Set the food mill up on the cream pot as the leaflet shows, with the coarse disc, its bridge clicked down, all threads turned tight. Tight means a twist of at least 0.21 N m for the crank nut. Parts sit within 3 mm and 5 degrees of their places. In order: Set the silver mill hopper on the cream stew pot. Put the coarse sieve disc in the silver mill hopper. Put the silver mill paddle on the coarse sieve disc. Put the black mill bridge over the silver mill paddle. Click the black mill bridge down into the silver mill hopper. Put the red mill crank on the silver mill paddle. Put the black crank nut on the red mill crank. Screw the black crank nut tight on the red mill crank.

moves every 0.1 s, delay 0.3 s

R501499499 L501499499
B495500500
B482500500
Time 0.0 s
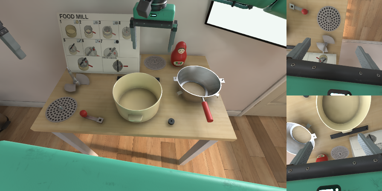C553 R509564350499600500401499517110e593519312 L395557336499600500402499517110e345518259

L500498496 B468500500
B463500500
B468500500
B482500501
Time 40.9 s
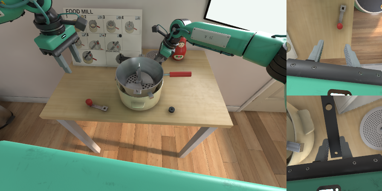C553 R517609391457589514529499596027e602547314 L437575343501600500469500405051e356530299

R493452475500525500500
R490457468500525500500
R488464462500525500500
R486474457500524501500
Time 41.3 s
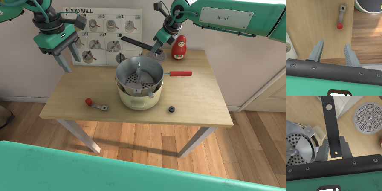C553 R515587385464589528561500579027e605528310 L437575343501600500469500405051e356530299

R485484453500524501500
R485492451500525500500
R484496450500525500500e472465492
R484499449500525501500e468467492
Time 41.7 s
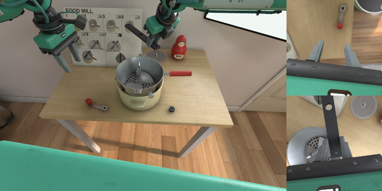C553 R509572370476589539585500553027e602509304 L437575343501600500469500405051e356530299

R484502449500524501500
R485507453500521500500
R487510459500518500500
R492512472500512501500
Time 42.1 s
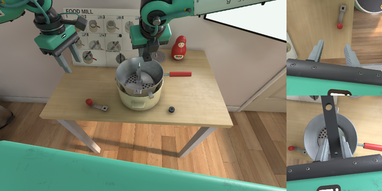C553 R502571350492589545598500518027e591495299 L437575343501600500469500405051e356530299

R496512485500505501500
R499508494
R501502498500500500500
hold
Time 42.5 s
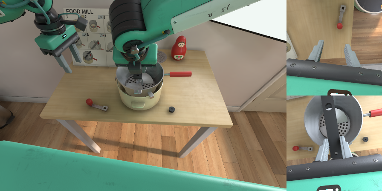C553 R496575333503589546600500493027e579488299 L438575344501600500469500405051e357530300

hold
R499506498
R499513499
R500517499
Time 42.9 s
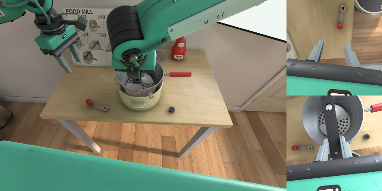C553 R496577332504589545600500492027e577489299 L437575343501600500469500405051e356530299

R500515499
R501514498
R501511498e494503503
R501508499
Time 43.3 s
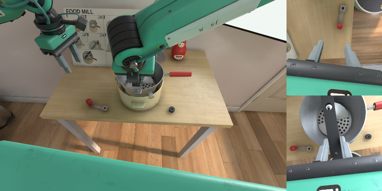C553 R495583332504589545600500492027e575492302 L437575343501600500469500405051e356530299

R502506499
R502507498
R502508499
R501509499
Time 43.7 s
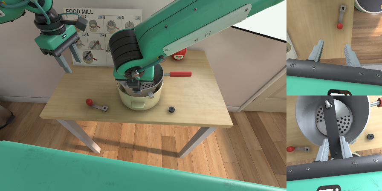C553 R495587332504589546600500492027e573492302 L438575343501600500469500405051e356530300

R501509499
R501506499
hold
hold
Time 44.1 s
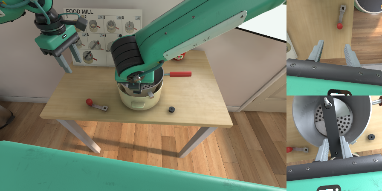C553 R495590332503588546600500492027e573493303 L438575344501600500469500405051e356530300

R501500498
R501494497
R501492498
hold
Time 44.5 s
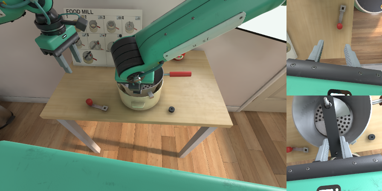C553 R495590332503589546600501492027e573494304 L437576344501600500469500405051e356530300

hold
hold
R500500499498500500500
R500500498495501500500
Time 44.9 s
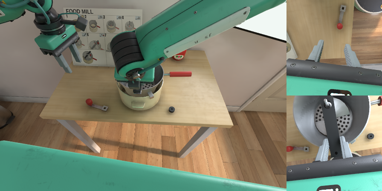C553 R495588332503589545600500492027e574493303 L438575343501600500469500405051e356530300

R500500498494501501500
R501500499495500501500
R501503499
R501506499498500500500
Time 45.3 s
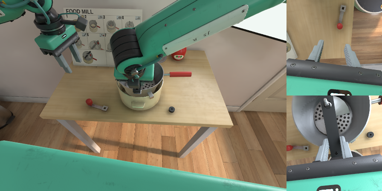C553 R495588331504591541600500491027e574494303 L437575343501600500469500405051e356530299

R501508499
R501509499
R501506498
R501505498
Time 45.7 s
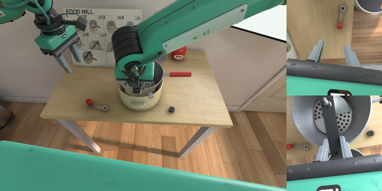C553 R495589332503592539600500491027e576495305 L437575344501600500469500405051e356530300

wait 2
R500502498
R500500498500500500519
R500499499
hold
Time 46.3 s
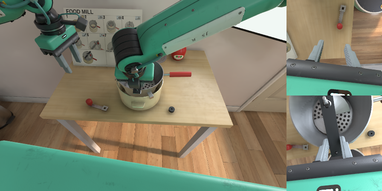C553 R495590332503592539600500491027e575496305 L437576344501600500469500405051e356530300

hold
R502499500
R502499508498500500500
R502498516496500500500e504507504
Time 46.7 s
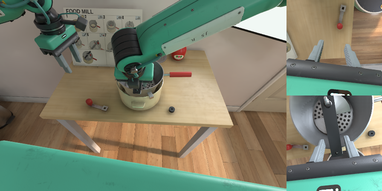C553 R495590332503592539600500491046e575496305 L437575343501600500469500405051e356530299

R502498523495500500500e505509505
R502498525494500501500
R502497526494500501500
R503497525495500500500
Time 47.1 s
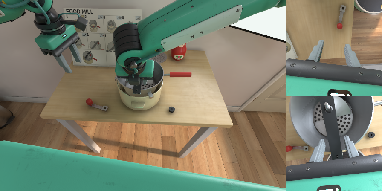C553 R495590335503593536600500491046e576497306 L438575343501600500469500405051e356530300

R502497521496500500500
R501498516496500500500
R501498509
hold
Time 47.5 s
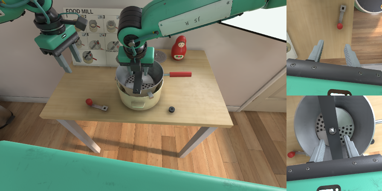C553 R496589347503596528600500491046e578502308 L437575343501600500469500405051e356530299

hold
hold
R501499499500500501460
R501500499500500501460
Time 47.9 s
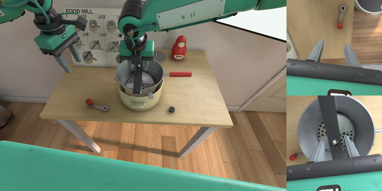C553 R497588351503597524600499491046e578505310 L437575343501600500469500405051e356530299

R501500499500500500462
hold
hold
hold
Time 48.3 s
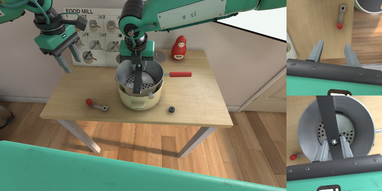C553 R497588352502597524600500491028e579505310 L437575343501600500469500405051e356530299

R501498498497501500500
R501497498493501500500
R500496498491501501500
R500495499492500501500
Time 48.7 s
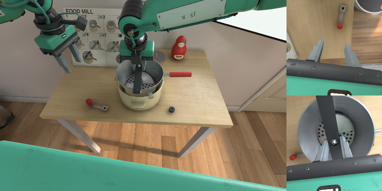C553 R497588352502597524600500491027e579505310 L437575343501600500469500405051e356530299

R501496500495500501500
R502499500497501500500
hold
R501499499500500500500
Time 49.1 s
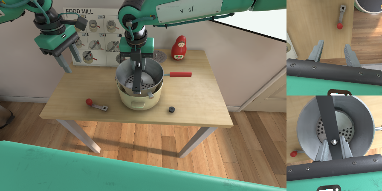C553 R496587351502599513600499490027e579508311 L437575343501600500469500405051e356530299

hold
hold
hold
R500500499500500501500
R500503499
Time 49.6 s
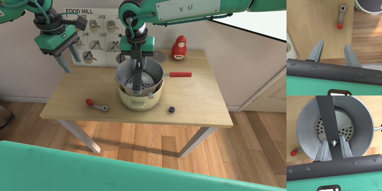C553 R497587352502599510599499490027e579509312 L437575343501600500469500405051e356530299

R501505499
R502504498
R503503498
R502502498
R501502498
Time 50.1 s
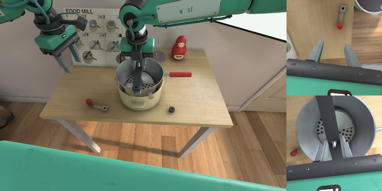C553 R497589352501599510599500490027e579510312 L437575343501600500469500405051e356530299

R501504499
R501506499
R501507499
R501507499
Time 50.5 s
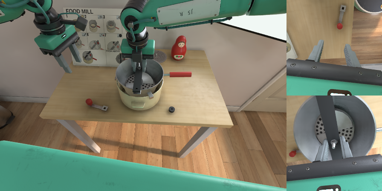C553 R497591351501599510599500490027e579510312 L437575343501600500469500405051e356530299

R501507499
R501508499
hold
R501508499
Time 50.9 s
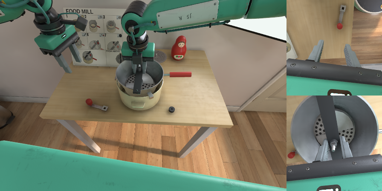C553 R497593352501599510599500490027e579512313 L437575343501600500469501405051e356530300

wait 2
R500504499
R500500498
R500498498
R500496498
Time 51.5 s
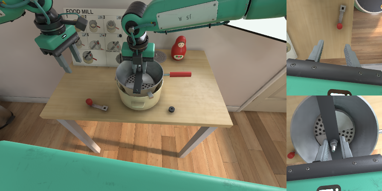C553 R497593352501599511600500490027e579512313 L437575344501600500469500405051e356530300

hold
hold
hold
R501496499
L501501498
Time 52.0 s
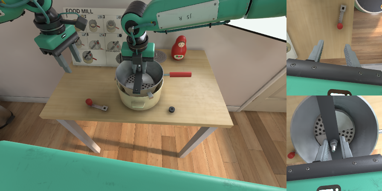C553 R497593351501599510599500490027e579511313 L437575343501600500469500405051e356530299

R503498499500499499500 L504509496499500499500
R504499500500498499500 L507520493498500496500
R503499500 L512534489498500492500
R501499499500500500519 L515544486498500490500e493518495
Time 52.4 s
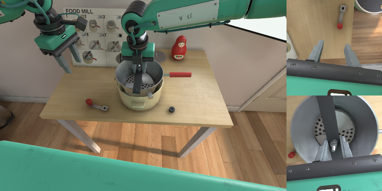C553 R497593351500599510600501490027e579512313 L438576343501600500469500405051e356530299

R501499499500500500500 L516549485497500489500e495517496
R501497498 L517549485496500488500
R501489498 L517547485497500489500
R502478498499498500500e501490495 L515542487498500490500
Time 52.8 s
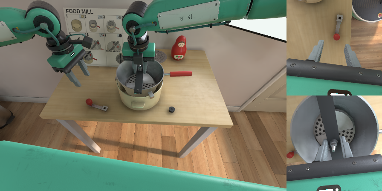C553 R498593352501599511600500492040e580512313 L442592339512599496469500405051e354536298

R505464496499490500500 L511530490498500492500
R509455493499482500504 L507519493499500495500
R516454488498476500500 L504509496
R524461484497473499500
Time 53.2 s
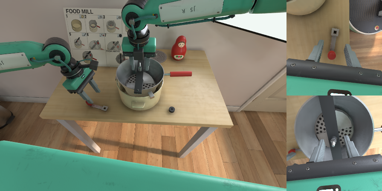C553 R498587352501600510600500495046e581509311 L449611333526596491469500405051e353544297

R534476479497472499500
R542492476497472499500
R545507474497471499500
R545517474497470498500
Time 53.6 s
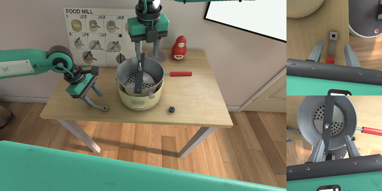C553 R506569347498600507595500530050e590505307 L450615332529595491469500405051e352546297

R544523474498470498500e543519485
R544524475498471498500
R541521476498473498500
R537519479498476498500
